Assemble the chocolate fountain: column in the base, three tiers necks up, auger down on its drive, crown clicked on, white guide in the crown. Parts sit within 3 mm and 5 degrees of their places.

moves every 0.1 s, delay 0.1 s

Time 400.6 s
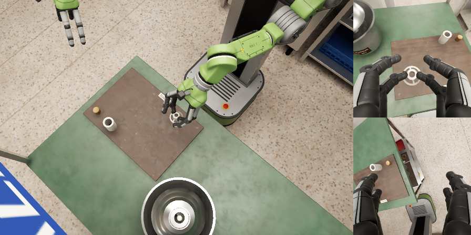C572 R415698394488593465454526585126t518426647i518574647m482574647r482426647e484675446 L502713320448574458437500578042t519529647i518471647m482484644r482516644e594691393

L503461465500493500500
L503461464500494500500
L503463462500494500500
L503463461500494500500
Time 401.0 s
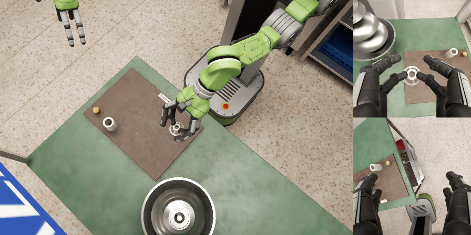C572 R415698394488593465454526585126t518426647i518574647m482574647r482426647e484675446 L503696305452574454430500572042t519529647i518471647m482484644r482516644e586683384

L503465461500494500500
L503466460499494500500
L504468458499494500500
L503469458499495500500
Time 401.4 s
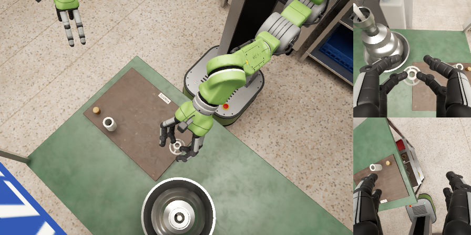C572 R415698394488593465454526585126t518426647i518574647m482574647r482426647e484675446 L503682287456575450424500565042t519529647i518471647m482484644r482516644e578672371

L503470457499496500500
L504472456499496500500
L504474455499495501500
L503476454499495501500
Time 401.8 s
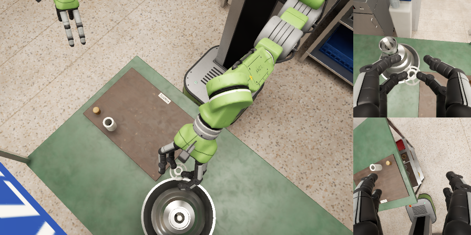C572 R415698394488593465454526585126t518426647i518574647m482574647r482426647e484675446 L504670268460575447420500560042t519529647i518471647m482484644r482516644e572658358

L503477454499495500500
Re499498499 L503480456499496500500e490471467
L503488463499496501500
L502497473
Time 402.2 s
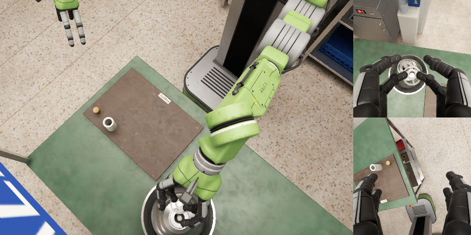C572 R415698394488593465454526585126t518426647i518574647m482574647r482426647e484675446 L505661248464575445417500555042t519529647i518471647m482484644r482516644e568643344

L502508485
L501513494498499500500
L501511499
hold
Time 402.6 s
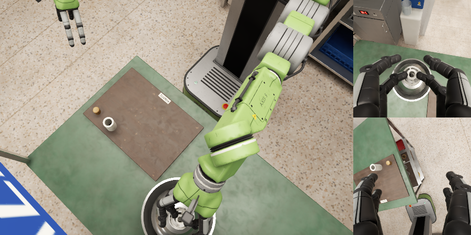C572 R415698394488593465454526585126t518426647i518574647m482574647r482426647e484675446 L505664242465575443415501553042t519529647i518471647m482484644r482516644e567640340

hold
hold
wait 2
L501500502
L501500503
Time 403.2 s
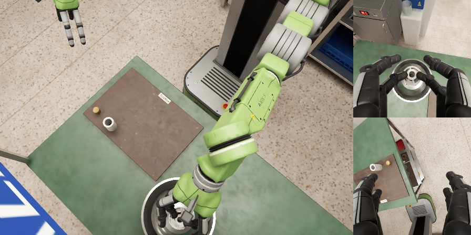C572 R415698394488593465454526585126t518426647i518574647m482574647r482426647e484675446 L505665242465574443415501553042t519529647i518471647m482484644r482516644e567642340

hold
hold
hold
L502500501
L501502501
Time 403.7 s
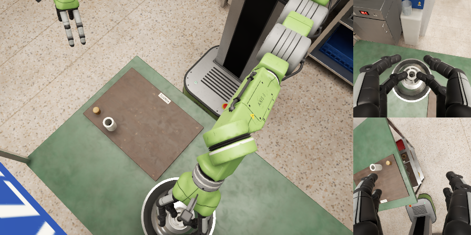C572 R415698394488593465454526585126t518426647i518574647m482574647r482426647e484675446 L505665242465574443415501553042t519529647i518471647m482484644r482516644e567642340

L501504501
L501505501
L502505501
L502505502
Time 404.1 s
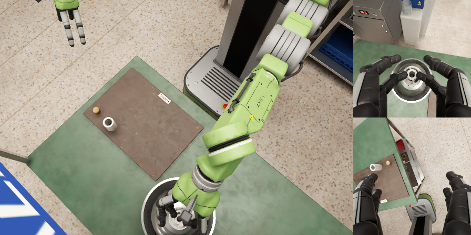C572 R415698394488593465454526585126t518426647i518574647m482574647r482426647e484675446 L505667242465574443415501553042t519529647i518471647m482484644r482516644e567643340

L502505502
L501504502
L501504501
L501505501
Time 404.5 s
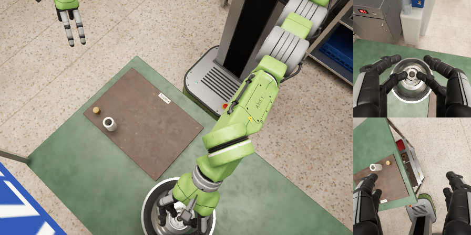C572 R415698394488593465454526585126t518426647i518574647m482574647r482426647e484675446 L505669242465574443415501553042t519529647i518471647m482484644r482516644e567645340

L502505502
L502505502
L501504501
L501504501
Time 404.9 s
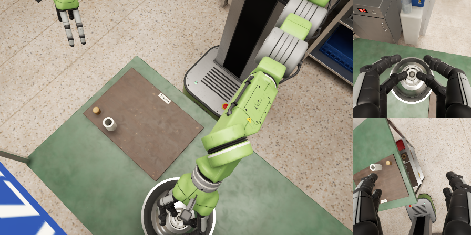C572 R415698394488593465454526585126t518426647i518574647m482574647r482426647e484675446 L505672242465574443415501553042t519529647i518471647m482484644r482516644e568646341

L501504502
L501504502
L501505501
L502505501
